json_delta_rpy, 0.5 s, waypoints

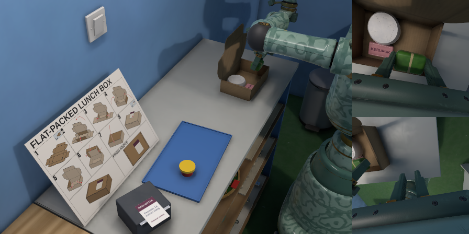R 429 -219 141, 0 24 -97, -2 -97 -24, 19. L 465 -38 91, 25 0 -97, -2 -100 -1, 59. Base. Camera 60 1347 971, 38 -66 -64, -87 -50 0

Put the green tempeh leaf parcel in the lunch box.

{"right": {"position": {"x": 0.0, "y": -0.1, "z": 0.0}}, "left": {"position": {"x": -1.5, "y": 0.9, "z": -24.0}, "rotation": {"roll": 0.0, "pitch": 0.0, "yaw": -0.1}, "grip": 0.48}}
